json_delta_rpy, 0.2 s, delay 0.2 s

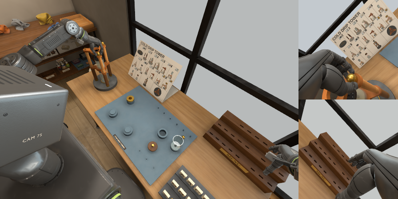R 519 -442 335, 0 0 -100, 100 0 0, 81, tips 13 -10 103, 18 89 104, 3 90 105, -11 90 102, -24 88 86. L 513 517 319, 0 -1 -100, -98 18 0, 15, tips 13 -23 105, 20 -52 105, 4 -50 105, -8 -36 47, -18 -35 43. Base. Camera 141 -205 820, 48 39 -78, 66 -75 3

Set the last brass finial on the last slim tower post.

{"right": {"position": {"x": 0.2, "y": 0.3, "z": 0.0}}, "left": {"position": {"x": 0.4, "y": -1.7, "z": 18.5}, "grip": 0.40, "thumb": {"thumb_x": -0.1, "thumb_y": 5.8, "thumb_z": -0.1}, "index": {"index_x": -0.1, "index_y": -6.6, "index_z": -0.1}, "middle": {"middle_x": 0.0, "middle_y": -7.8, "middle_z": 0.1}, "ring": {"ring_x": 0.1, "ring_y": 1.2, "ring_z": 4.4}, "little": {"little_x": -0.5, "little_y": -0.7, "little_z": 2.9}}}
